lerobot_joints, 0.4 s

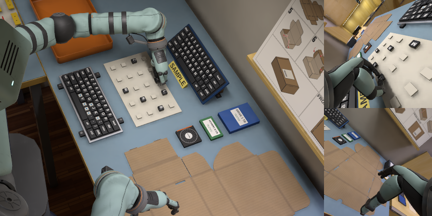R joints 70 96 -38 139 -132 92 -140, 445 -260 202, 0 0 -100, 100 0 0, 81, tips 13 -10 103, 18 89 104, 3 90 105. L joints 62 50 -31 60 125 -96 -42, 616 283 11, 1 0 -100, -18 98 0, 6, tips 14 -25 90, 15 -50 92, 6 -37 58. Torso joints 162. Base. Camera 238 -795 1393, 21 56 -80, 96 -26 7
{"right_j1.pos": 70.5, "right_j2.pos": 96.3, "right_j3.pos": -37.7, "right_j4.pos": 138.6, "right_j5.pos": -131.7, "right_j6.pos": 91.9, "right_j7.pos": -140.2, "right_grip.pos": 100, "right_thumb_x.pos": 12.6, "right_thumb_y.pos": -10.3, "right_thumb_z.pos": 103.3, "right_index_x.pos": 17.8, "right_index_y.pos": 89.0, "right_index_z.pos": 104.3, "right_middle_x.pos": 3.4, "right_middle_y.pos": 89.6, "right_middle_z.pos": 105.3, "left_j1.pos": 61.9, "left_j2.pos": 50.2, "left_j3.pos": -31.3, "left_j4.pos": 59.5, "left_j5.pos": 124.7, "left_j6.pos": -95.8, "left_j7.pos": -41.8, "left_grip.pos": 7, "left_thumb_x.pos": 14.2, "left_thumb_y.pos": -25.2, "left_thumb_z.pos": 90.2, "left_index_x.pos": 15.0, "left_index_y.pos": -50.4, "left_index_z.pos": 91.6, "left_middle_x.pos": 5.5, "left_middle_y.pos": -36.7, "left_middle_z.pos": 58.2, "t1.pos": 161.5, "forward.pos": 0.0, "left.pos": 0.0, "turn_left.pos": 0.0}

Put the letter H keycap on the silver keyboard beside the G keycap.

{"right_j1.pos": 70.5, "right_j2.pos": 96.4, "right_j3.pos": -37.6, "right_j4.pos": 138.8, "right_j5.pos": -131.6, "right_j6.pos": 92.0, "right_j7.pos": -140.2, "right_grip.pos": 100, "right_thumb_x.pos": 12.6, "right_thumb_y.pos": -10.3, "right_thumb_z.pos": 103.3, "right_index_x.pos": 17.8, "right_index_y.pos": 89.0, "right_index_z.pos": 104.3, "right_middle_x.pos": 3.4, "right_middle_y.pos": 89.6, "right_middle_z.pos": 105.3, "left_j1.pos": 56.3, "left_j2.pos": 56.9, "left_j3.pos": -30.0, "left_j4.pos": 76.2, "left_j5.pos": 126.0, "left_j6.pos": -93.5, "left_j7.pos": -33.4, "left_grip.pos": 4, "left_thumb_x.pos": 14.7, "left_thumb_y.pos": -27.0, "left_thumb_z.pos": 89.4, "left_index_x.pos": 14.9, "left_index_y.pos": -49.2, "left_index_z.pos": 90.4, "left_middle_x.pos": 5.5, "left_middle_y.pos": -36.7, "left_middle_z.pos": 57.9, "t1.pos": 161.6, "forward.pos": 0.0, "left.pos": -0.1, "turn_left.pos": 0.0}
